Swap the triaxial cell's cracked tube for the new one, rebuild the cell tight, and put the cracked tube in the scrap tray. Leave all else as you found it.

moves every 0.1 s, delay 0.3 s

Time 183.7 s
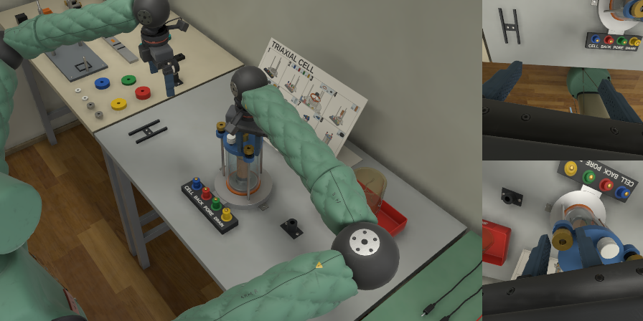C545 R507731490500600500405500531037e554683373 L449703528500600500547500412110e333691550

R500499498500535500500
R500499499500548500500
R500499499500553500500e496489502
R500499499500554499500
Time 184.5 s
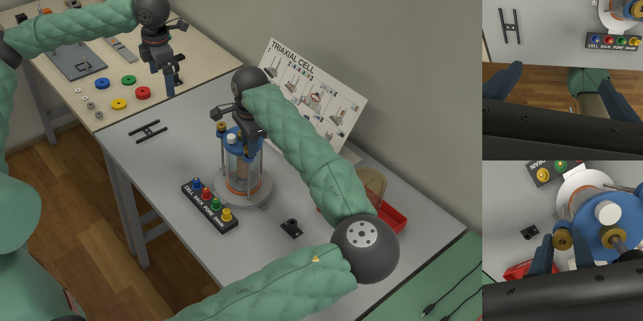C545 R507731490500600500467500594027e553676372 L449703528500600500547500412110e333691550

R500499499500555499500e493487504
R500499499500555499500
R500499499500554499500e493486504
R500499499500555499500
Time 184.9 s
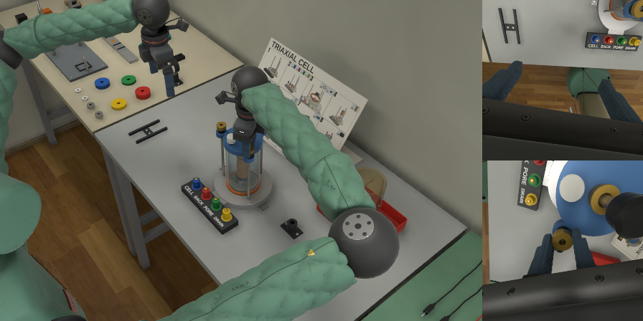C545 R507731490500600500536500593027e551670372 L449703528500600500547500412110e333691550

R500499499500555499500e491484504
R500499499500555499500
R500499499500555499500
R500499499500555499500e489483506
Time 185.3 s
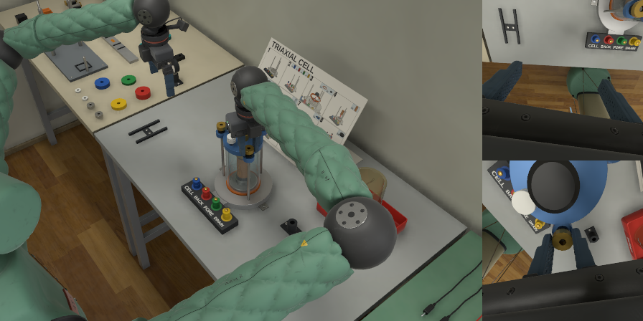C545 R507731490500600499596500528027e548663371 L449703528500600500547500412110e333691550

R500499499500554499500
R500499499500554499500e486481507
R500499499500555499500
R500499499500555499500
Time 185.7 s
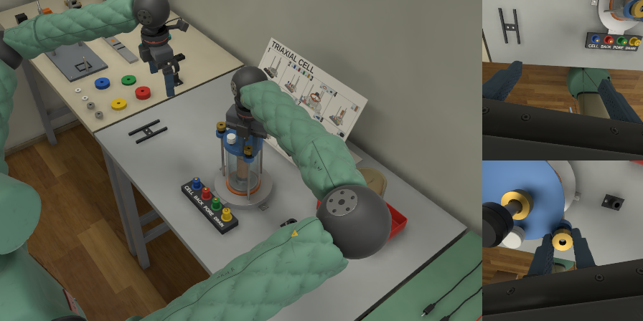C545 R507731490499600500591500458027e544654371 L449703528500600500547500412110e333691550

R500499499500555499500e482479509
R500499499500554499500
R500499499499555499500
R501499499499550500500
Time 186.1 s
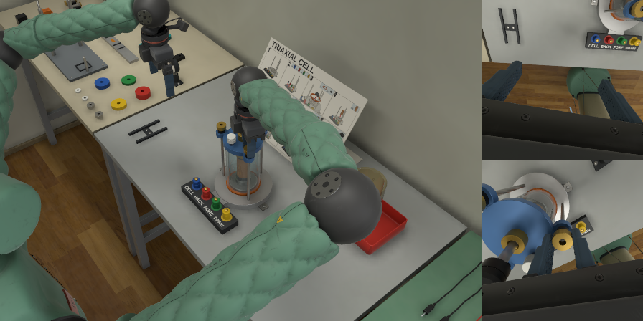C545 R507731490499600500532500405027e538645371 L449703528500600500547500412110e333691550

R501499499500531500500
R501499498500511500500
hold
hold
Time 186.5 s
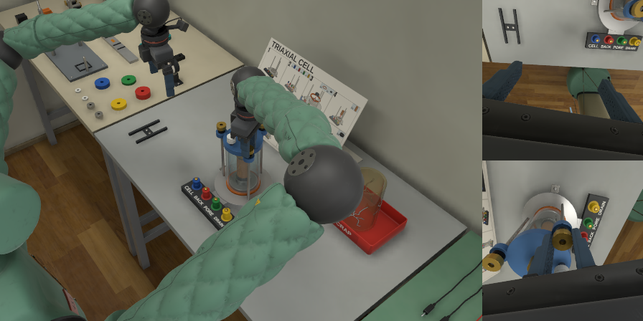C545 R507731490500600500446500416027e530635372 L448703528500600500547500412110e333691550

R500499499500498500511
R500499499500496500500
R500499499500489500500
R500498498500479500500
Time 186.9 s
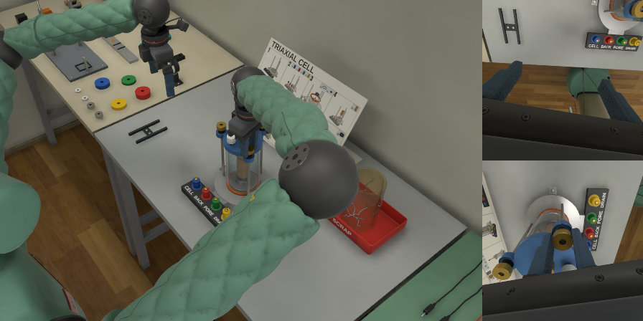C545 R507731490500600500438500422027e529633372 L449703528500600500547500412110e333691550

R500498498500465500500e513519505
R499498498500453500500
R500498498500447500500
R500500498500446500500
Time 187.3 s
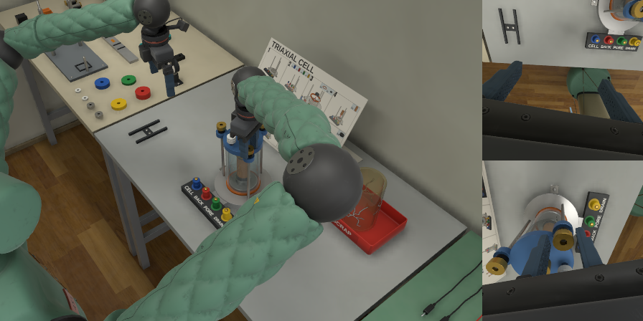C545 R507732490500600500452500413038e531636372 L449703528500600500547500412110e333691550

R500500499500445500500e516528506
R500499499500445500500
R499498499500445500500
R499499498500446501500e512526506
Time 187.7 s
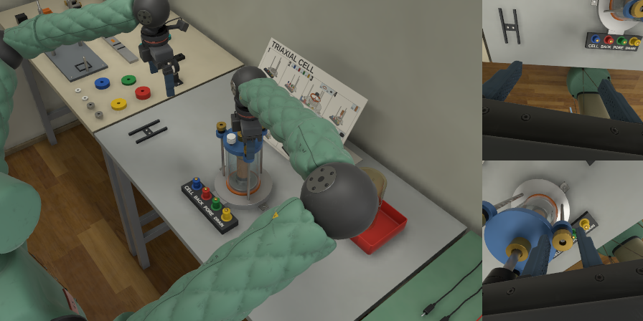C545 R507731490500600499514499401038e538645371 L449703528500600500547500412110e333691550

R500499498500445501500
R500498498501447500500
R500499499500446500500e508524507
R500499499500446500500
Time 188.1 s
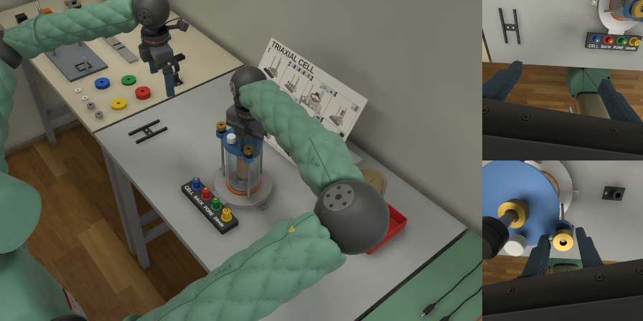C545 R507732490500600499582499443038e544655371 L449703528500600500547500412110e333691550

R499498499500446500500
R499499498500446500500e507521506
R500499498500446500500
R500499498500446501500
